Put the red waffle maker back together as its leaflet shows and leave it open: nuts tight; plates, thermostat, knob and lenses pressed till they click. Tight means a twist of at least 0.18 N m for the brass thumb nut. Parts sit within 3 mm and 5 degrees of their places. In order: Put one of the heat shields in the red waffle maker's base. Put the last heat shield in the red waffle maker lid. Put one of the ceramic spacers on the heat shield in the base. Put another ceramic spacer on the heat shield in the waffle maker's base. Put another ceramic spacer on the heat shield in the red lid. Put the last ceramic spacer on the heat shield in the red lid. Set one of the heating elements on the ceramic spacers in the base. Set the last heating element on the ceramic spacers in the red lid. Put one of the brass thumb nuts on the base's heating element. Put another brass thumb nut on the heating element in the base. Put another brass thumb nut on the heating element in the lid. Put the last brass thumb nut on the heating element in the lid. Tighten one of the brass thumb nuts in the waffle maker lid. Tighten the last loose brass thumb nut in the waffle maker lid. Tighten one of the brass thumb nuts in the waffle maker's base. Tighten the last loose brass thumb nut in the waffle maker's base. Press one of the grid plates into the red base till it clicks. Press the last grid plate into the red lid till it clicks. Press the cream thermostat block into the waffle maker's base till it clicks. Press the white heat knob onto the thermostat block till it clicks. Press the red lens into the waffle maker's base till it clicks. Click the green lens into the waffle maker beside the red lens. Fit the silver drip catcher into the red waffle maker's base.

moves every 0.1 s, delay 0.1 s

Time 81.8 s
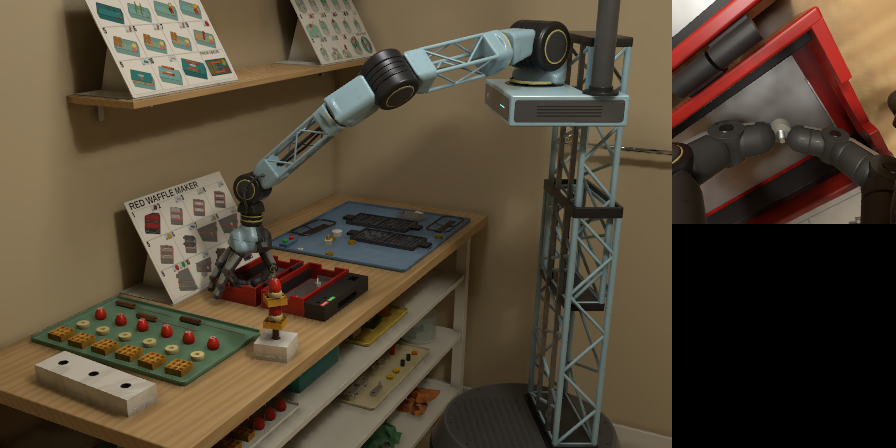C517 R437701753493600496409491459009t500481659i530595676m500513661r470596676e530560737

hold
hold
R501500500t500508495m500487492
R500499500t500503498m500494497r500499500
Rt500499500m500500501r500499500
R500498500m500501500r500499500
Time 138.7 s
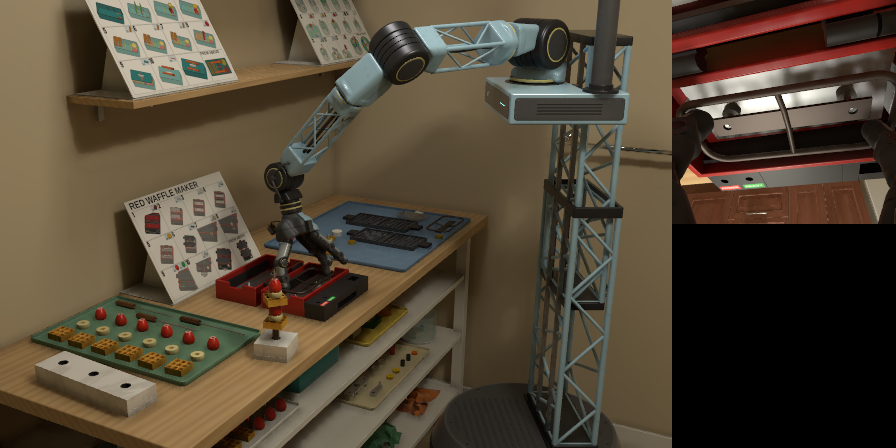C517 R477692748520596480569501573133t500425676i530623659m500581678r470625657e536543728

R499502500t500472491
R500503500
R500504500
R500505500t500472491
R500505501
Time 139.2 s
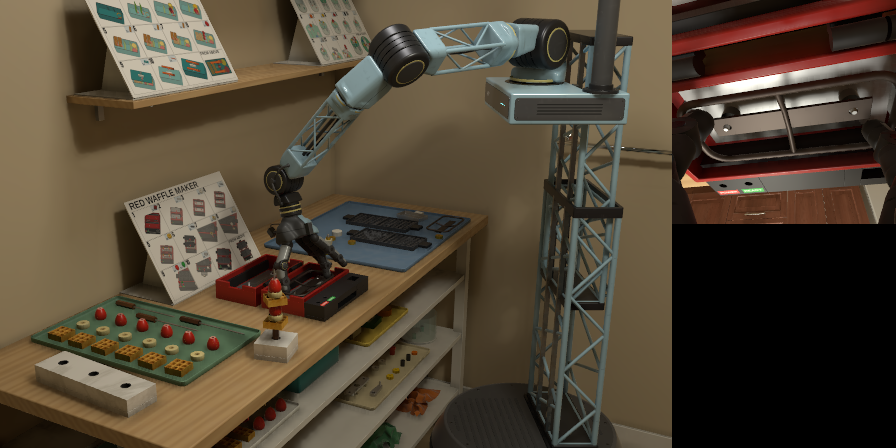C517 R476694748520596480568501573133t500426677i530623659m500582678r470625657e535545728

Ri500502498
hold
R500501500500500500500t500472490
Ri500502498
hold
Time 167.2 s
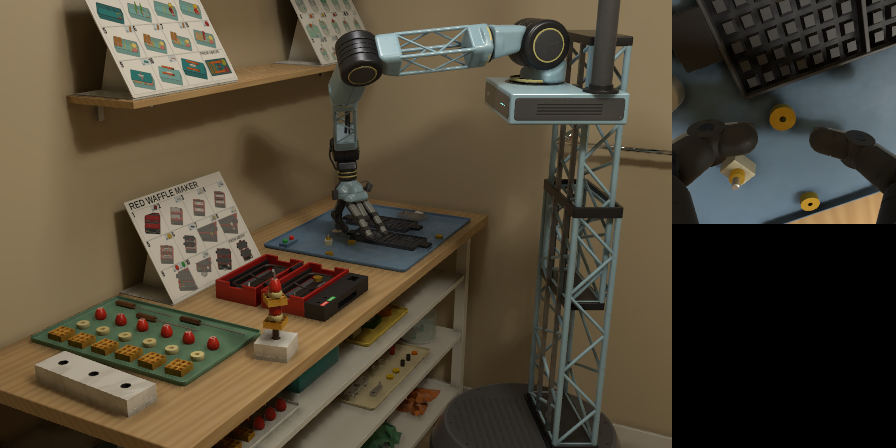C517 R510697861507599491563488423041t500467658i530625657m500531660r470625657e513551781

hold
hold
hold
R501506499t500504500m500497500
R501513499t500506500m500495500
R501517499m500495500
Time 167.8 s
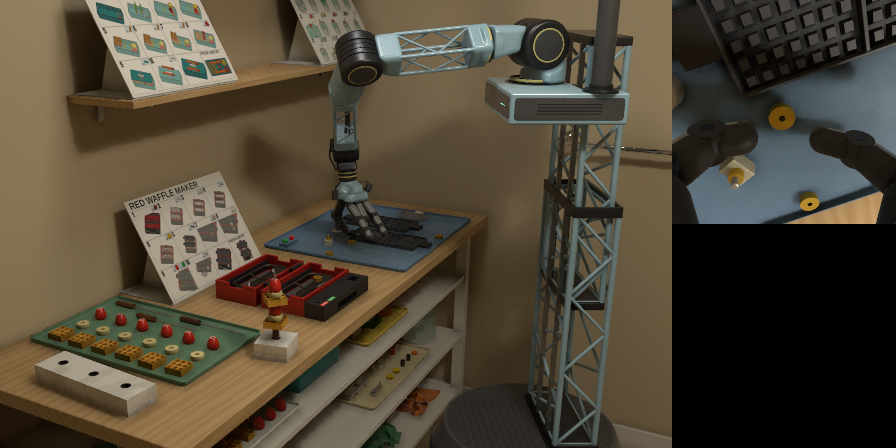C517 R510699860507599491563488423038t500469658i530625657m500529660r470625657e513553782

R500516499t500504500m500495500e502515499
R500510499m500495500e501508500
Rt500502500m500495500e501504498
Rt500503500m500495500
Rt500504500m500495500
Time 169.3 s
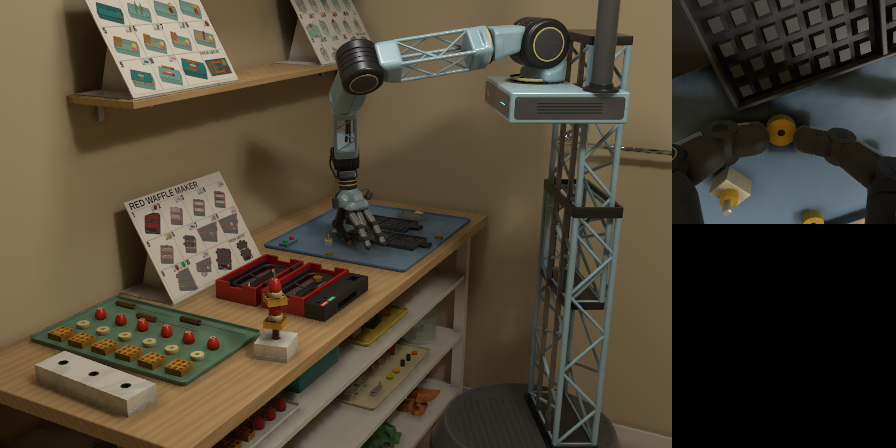C517 R510703860507599491563489423018t500476658i530614666m500517660r470614666e513556781

R499476497500501500500t500510495i500492505r500492505
R494468483500503500500i500492505r500492505
R489466466500506500500i500492505r500492505
R484473450500509500500i500493504r500492504
R482482441500511499500e513475454
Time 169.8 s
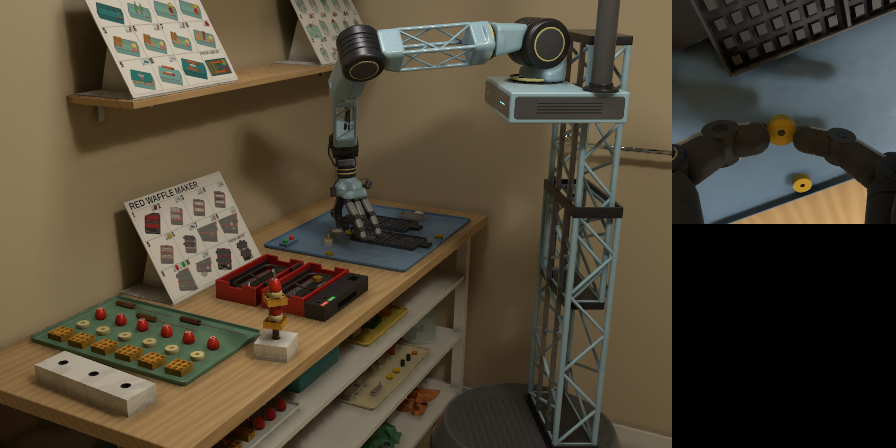C517 R508690851506599491558489419017t500477658i530602674m500517660r470602673e515542770

R480490438500511499500e515483455
R479494437500511500500r500497501e516485458
R480497436500511500500e517486460
R480498436499511500500e518489461
R480499437499511500500
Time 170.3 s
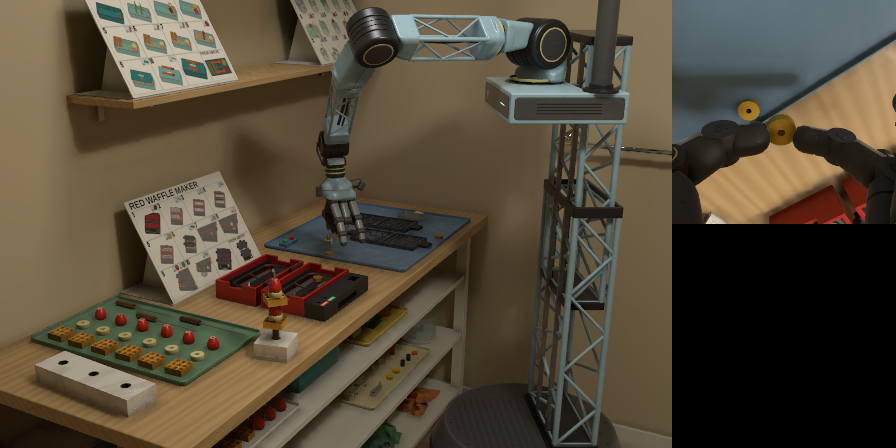C517 R497686819505599490541489409017t500477658i530599675m500517660r470595676e524534748

R479498436499511500500
R480497436499511500500
R480498437500511500500
R480498437500511500500e521497469
R479498436500511500500e522499469
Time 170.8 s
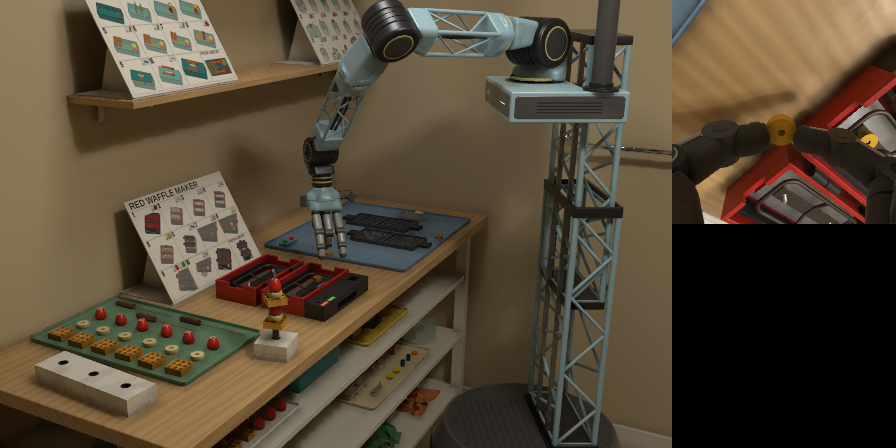C517 R487685786503599489522489403017t500477658i530599675m500517660r470595676e533530732

R480498436499511501500e521500472
R480497436499511501500
R480498437499511500500
R480498437500511500500
R481502442500511500500
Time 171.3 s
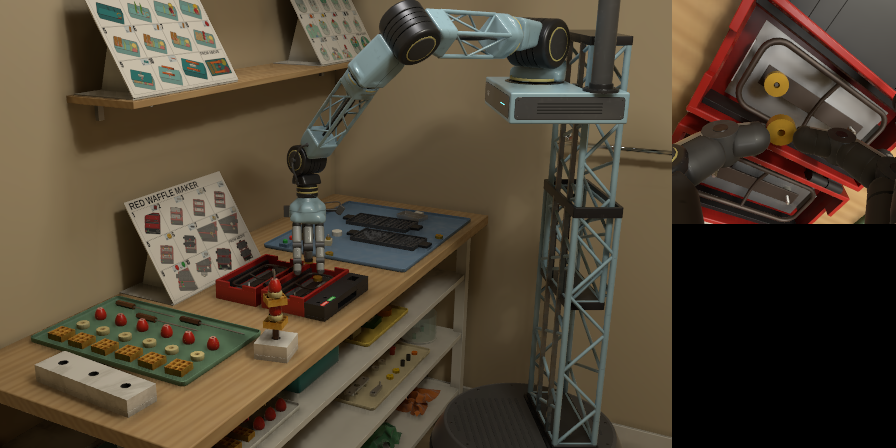C517 R476684754501599489502489401017t500477658i530599675m500517660r470595676e544531719

R484507448499509501500
R490513466499506501500
R495516484
R498512496
R499505500499501500500
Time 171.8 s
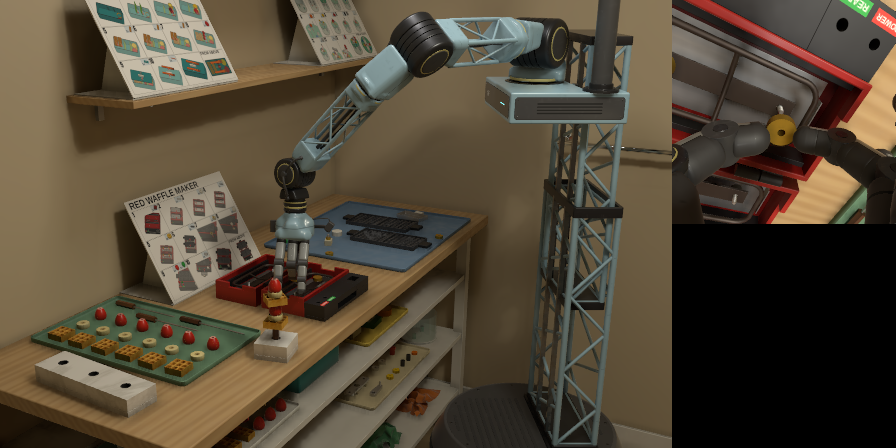C517 R470689735499599489491489401017t500477658i530599675m500517660r470595676e547539715

hold
hold
hold
R500502501501500500500
R500505500
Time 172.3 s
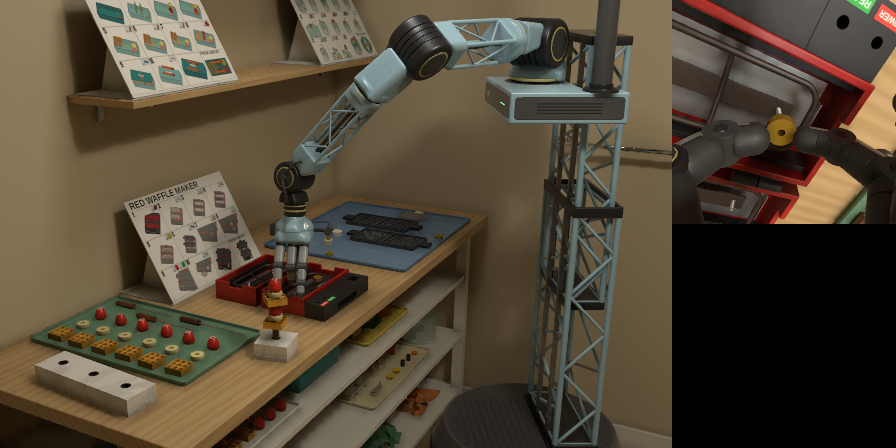C517 R470690735499599488490488401017t500477658i530599675m500517660r470595676e547539715

R500506499501500500500
R500506500501500500500
R500506501
R500506500501500500500
R500505499501500500500
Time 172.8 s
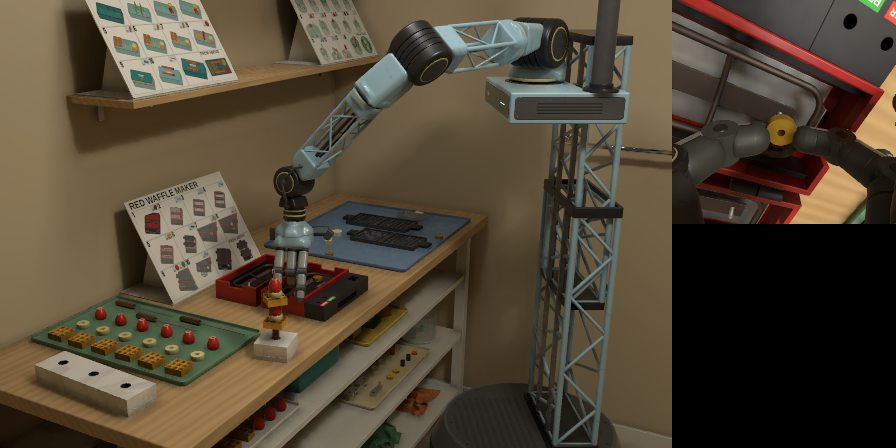C517 R470693735499600490489490401017t500477658i530599675m500517660r470595676e547542715

R500505499501500500500
R500505500501500500500
R500505500
R500505500
R500505501
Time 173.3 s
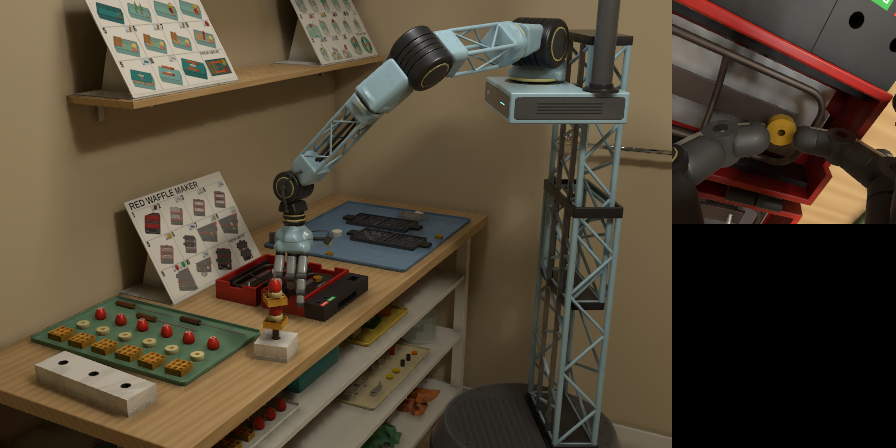C517 R470696734500600492490492401017t500477658i530599675m500517660r470595676e547545714

R500504501
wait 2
Rt500509496i500499500m500484491
hold
Ri500498500
Ri500497501
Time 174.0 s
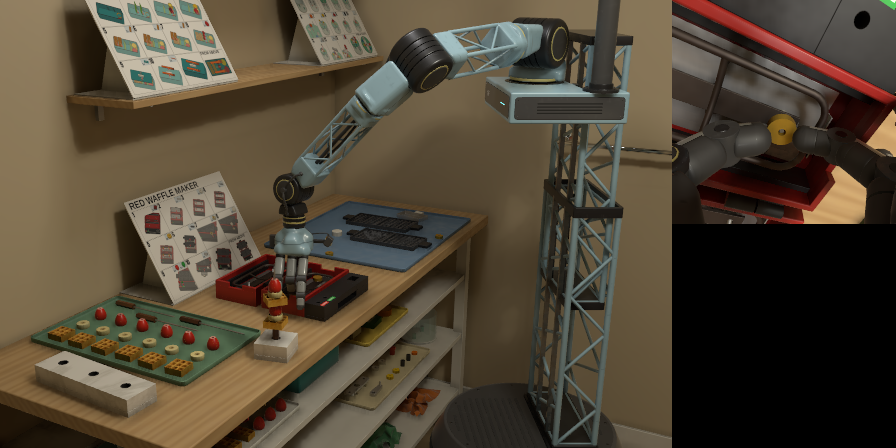C517 R470697735500600492489492401016t500478658i530595676m500517661r470595676e547546715

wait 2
R500499500t500505498m500491495
Rt500501500i500501500m500499500
R500498500t500499500m500501500
R500497500
R500497500t500498500m500502500
R500495501t500498500m500502500
R501487502500501500500t500495500i500510494m500506500r500511494
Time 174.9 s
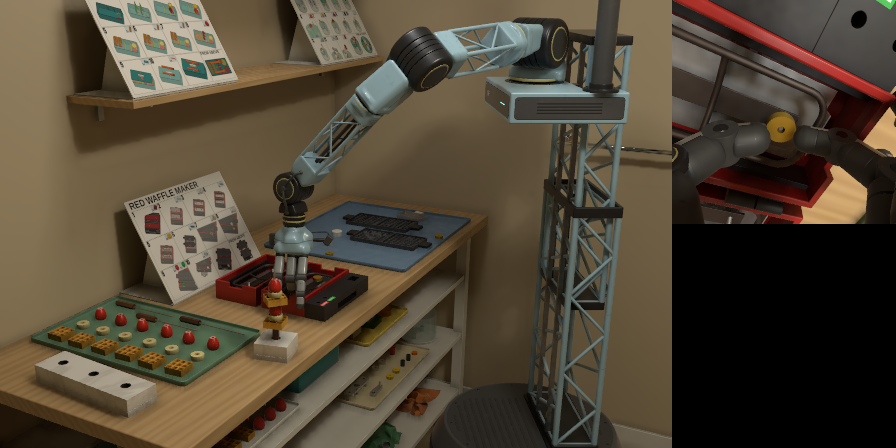C517 R470696735499600491489491401019t500476658i530596676m500518661r470595676e547545714

R502479506500503500500t500493500i500517490m500509500r500517491
R505476522500512500500t500491500i500518489m500511500r500517490
R509478541500522500500t500494500i500517488r500515490
R512485556500530500500i500512491m500504499r500513490
R514492561500534499500t500499500i500508493r500510492
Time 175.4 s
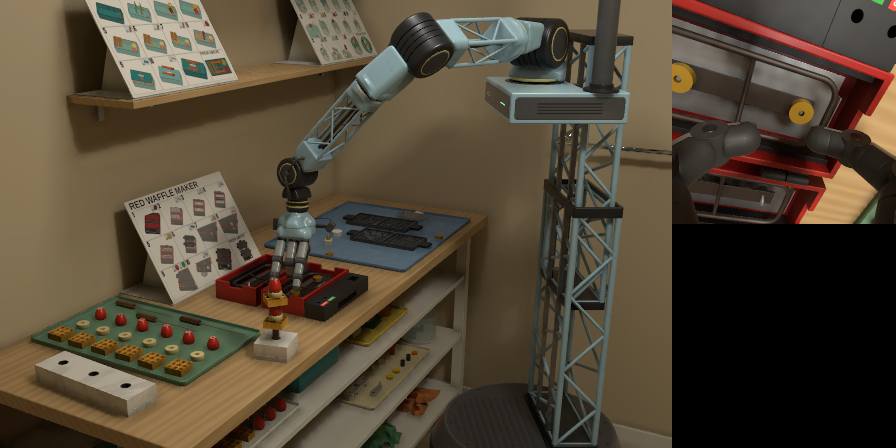C517 R472686746497600492468491406039t500468658i530618662m500530661r470616664e546534716

R514497563501535499500i500504496r500506495
R514499564501535499500i500502498e485495518
R514500564501535500500i500502499r500502499e484498519
R515500564500535500500e481498524
R515500563500535500500e481498525
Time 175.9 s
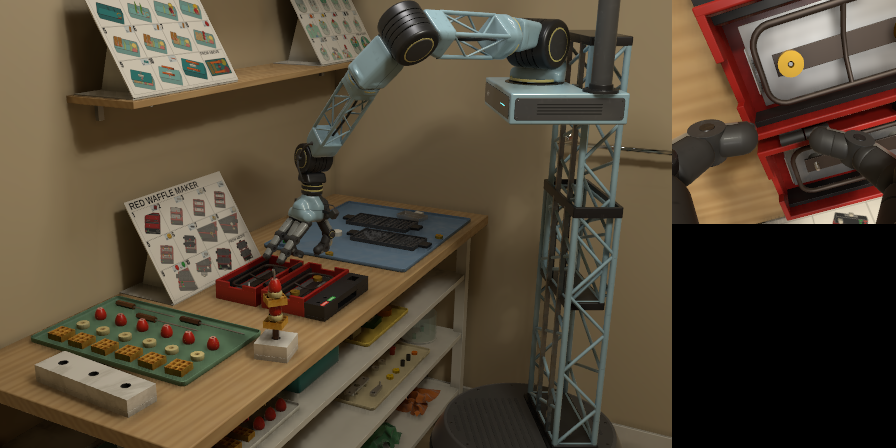C517 R480685778493600495419492442040t500467658i530625656m500530660r470625657e537530727

R515500564501535500500
R514499563501535500500
R514501563500535500500e478501535
R514504563500535499500e479506535
R514508561500534499500e479510538
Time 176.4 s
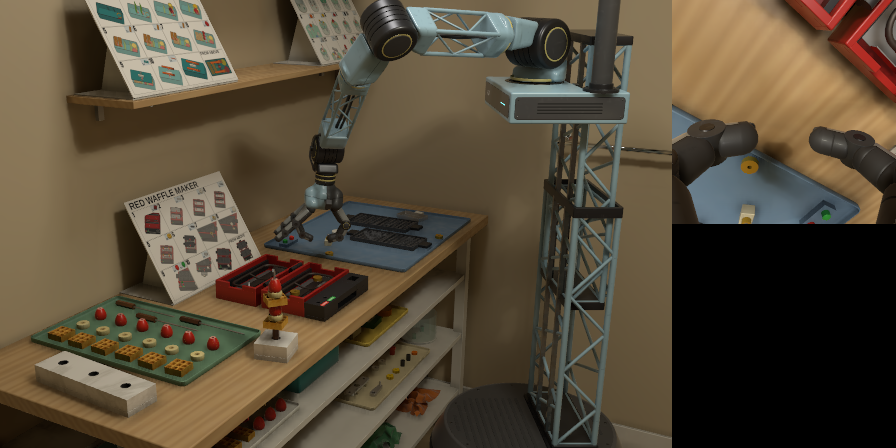C517 R487685810491600500400491501040t500467658i530625657m500530660r470625657e526531744

R513516553501530500500e481515537
R511524543501524500500e484521533
R506526525501513500500e490524521
R502522509500505500500
R501514500
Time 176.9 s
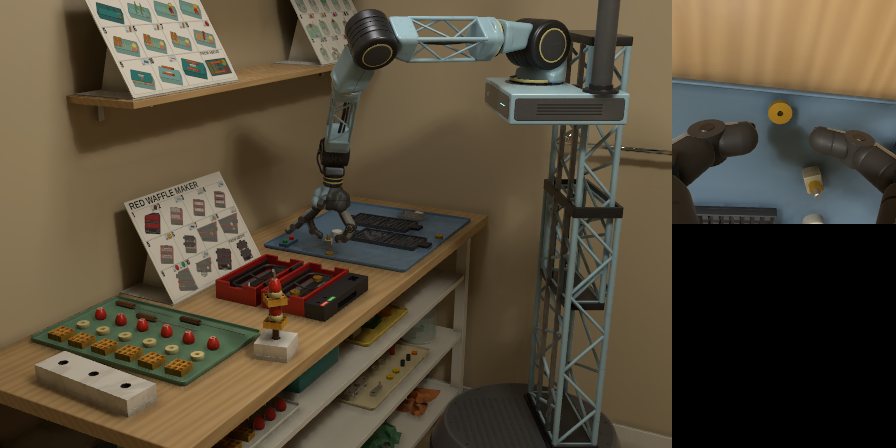C517 R492695832493600503409492541040t500467658i530625657m500530660r470625657e519540758

hold
hold
hold
R500507500t500504500m500497500
R499514500t500506500m500495500
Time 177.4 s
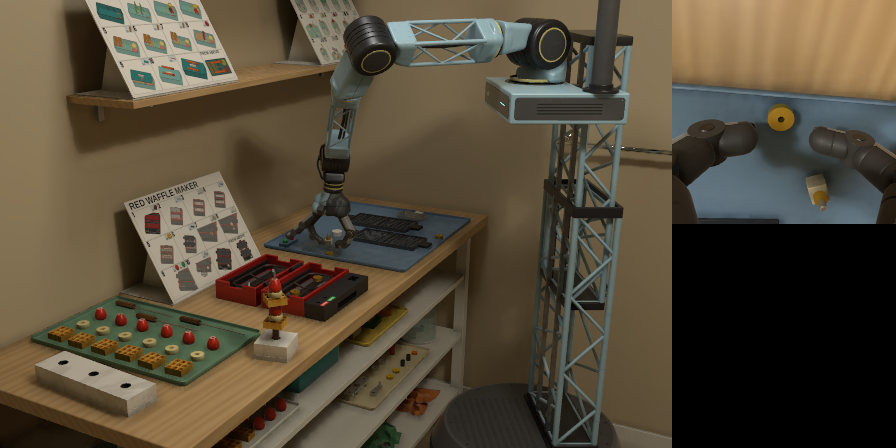C517 R492698832493600503409492542039t500468658i530625657m500530660r470625657e519541758

R500517501
R499514501m500495500e500515501
R500509500t500502500m500495500e501509498
Rt500502500m500495500
Rt500503500m500495500
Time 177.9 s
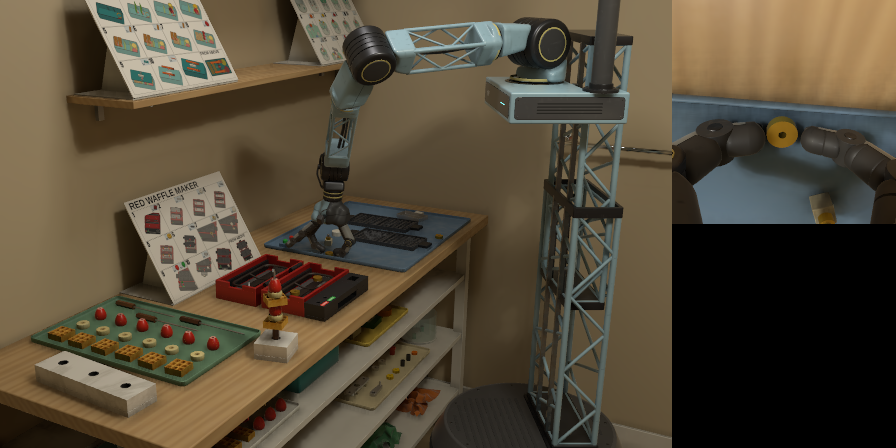C517 R492704832493600503409492541026t500473658i530625657m500522660r470625657e519547759

Rt500504500m500495500
Rt500504500m500495501
Rt500504499m500495500
Rt500501499m500498499
Rt500502498i500498502m500495497r500497502
